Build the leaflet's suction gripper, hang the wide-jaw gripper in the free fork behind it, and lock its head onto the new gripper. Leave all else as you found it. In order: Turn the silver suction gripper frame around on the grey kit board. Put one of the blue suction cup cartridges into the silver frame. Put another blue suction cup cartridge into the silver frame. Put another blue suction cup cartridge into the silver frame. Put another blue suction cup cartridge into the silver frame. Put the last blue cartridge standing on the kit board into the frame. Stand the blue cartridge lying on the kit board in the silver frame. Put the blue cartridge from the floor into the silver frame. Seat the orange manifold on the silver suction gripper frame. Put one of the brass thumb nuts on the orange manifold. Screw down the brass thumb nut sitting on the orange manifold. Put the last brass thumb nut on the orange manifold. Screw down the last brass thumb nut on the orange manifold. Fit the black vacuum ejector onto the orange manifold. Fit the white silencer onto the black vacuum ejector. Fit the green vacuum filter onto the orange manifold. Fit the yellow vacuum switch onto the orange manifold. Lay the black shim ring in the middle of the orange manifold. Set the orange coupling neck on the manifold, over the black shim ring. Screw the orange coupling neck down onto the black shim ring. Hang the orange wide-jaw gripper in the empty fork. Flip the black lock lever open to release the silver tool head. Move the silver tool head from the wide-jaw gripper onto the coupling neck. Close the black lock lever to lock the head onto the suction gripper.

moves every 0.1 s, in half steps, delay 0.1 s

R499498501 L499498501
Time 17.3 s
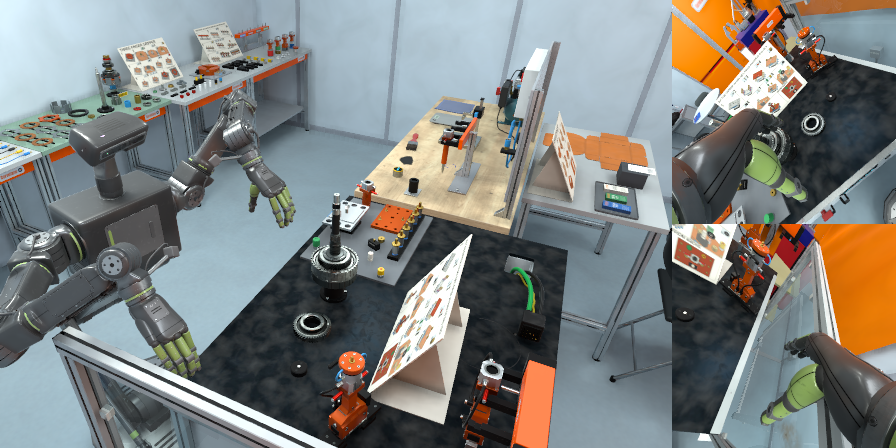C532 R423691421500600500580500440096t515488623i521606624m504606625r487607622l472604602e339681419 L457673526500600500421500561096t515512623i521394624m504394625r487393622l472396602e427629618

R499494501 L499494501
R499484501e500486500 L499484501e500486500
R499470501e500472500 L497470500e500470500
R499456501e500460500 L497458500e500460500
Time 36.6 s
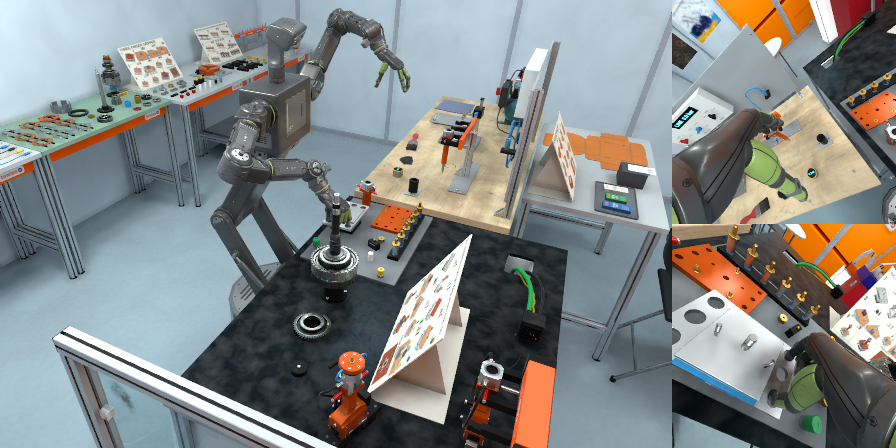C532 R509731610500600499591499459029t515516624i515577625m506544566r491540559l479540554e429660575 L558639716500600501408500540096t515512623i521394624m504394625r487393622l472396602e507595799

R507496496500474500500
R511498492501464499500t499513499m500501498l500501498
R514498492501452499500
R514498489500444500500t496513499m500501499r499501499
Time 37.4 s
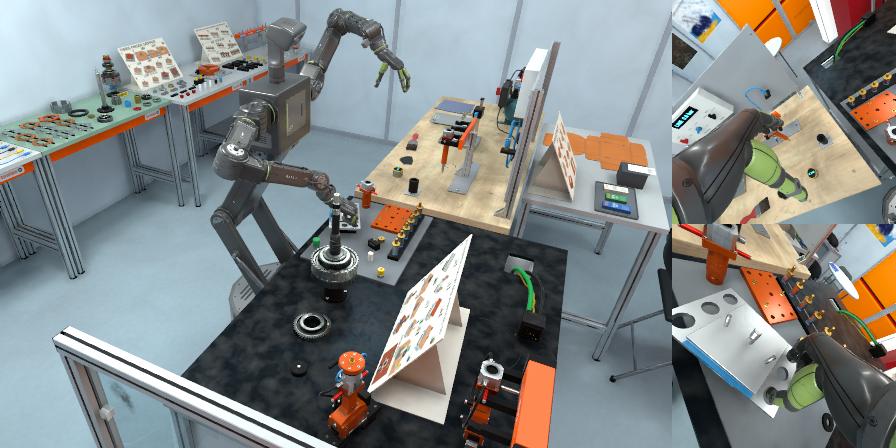C532 R516731607500600499598500522029t519516625i514576625m506545563r490543556l478542551e426656575 L558639717500600501408500540096t515512623i521394624m504394625r487393622l472396602e507595799

R531498498501442499500
R531498500501440499500t492511498i503488499
R531496506501438499500
R531496512501436499500
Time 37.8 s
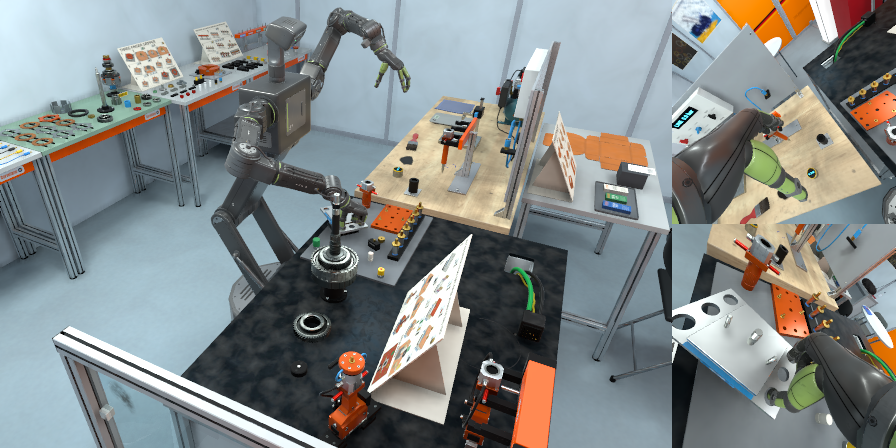C532 R523731606501600499580500559029t517516624i514576625m506545563r490543556l478542551e435654575 L558639716500600501408500540096t515512623i521394624m504394625r487393622l472396602e507594799

R528496515501436499500
R525496517501436499500
R524496519500436500500e575514519
R521496522500436500500e579508524
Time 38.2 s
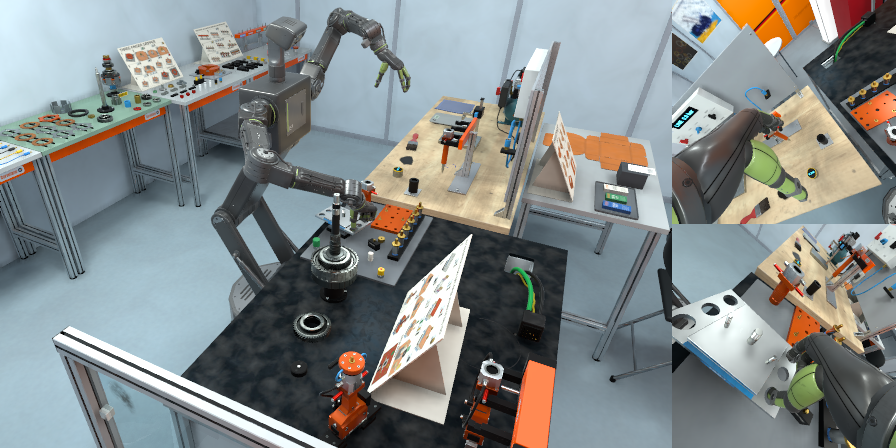C532 R529731609501600501546499589029t518517624i515577626m506545563r490543556l478542551e448659577 L558639717500600501408500540096t515512623i521394624m504394625r487393622l472396602e507594799

R517496523500436500500
R512496524500438500500
R511496526499438499500
R507496527499436499500
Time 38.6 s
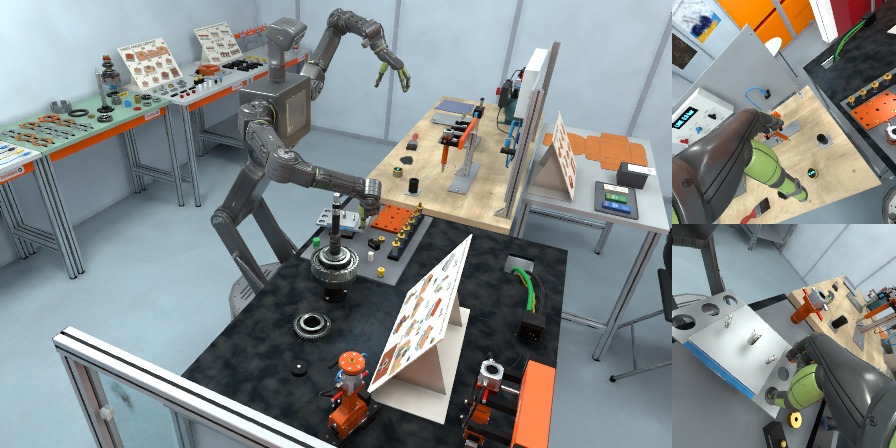C532 R533731614501600501503499600029t517517624i515577626m506545563r490543556l478542551e463661582 L558639717500600501408500540096t515512623i521394624m504394625r487393622l472396602e507595799

R502494528500436500500e565500538
R498494530499436501500e560496539
R497494528499438501500e550498537
R491496528500438500500e545498535
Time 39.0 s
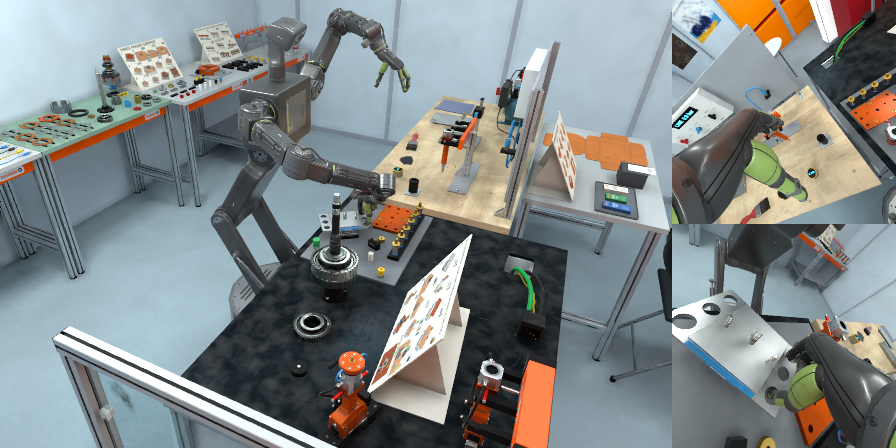C532 R534731620501600501459499591029t517517624i515577626m506545563r490543556l478542551e475662589 L558639717500600501408500540096t515512623i521394624m504394625r487393622l472396602e507595799

R487496527500436500500
R483494525499436501500
R478494524497436500500
R476494521499436499500e521490519
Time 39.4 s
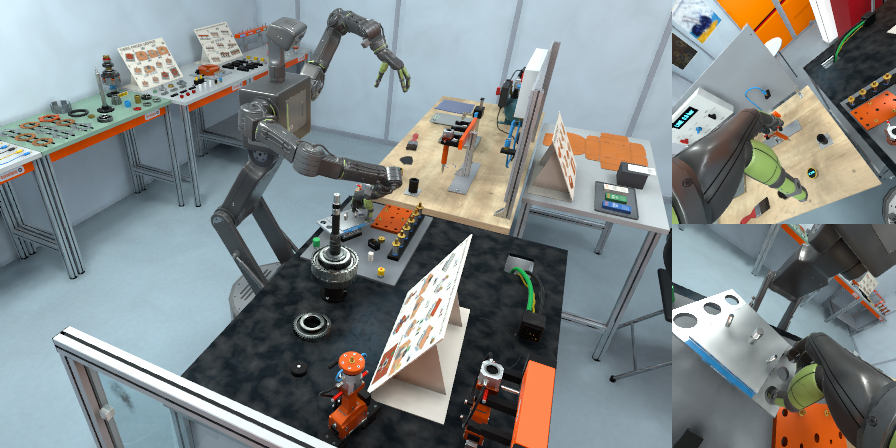C532 R531732626500600502424499565028t518518624i514578626m506545563r490543556l478542551e483662595 L558639717500600501408500540096t515512623i521394624m504394625r487393622l472396602e507595799

R473494518500438500500e518486516
R473494512499444501500e517488514
R477496508499452501500
R483496505497464500500
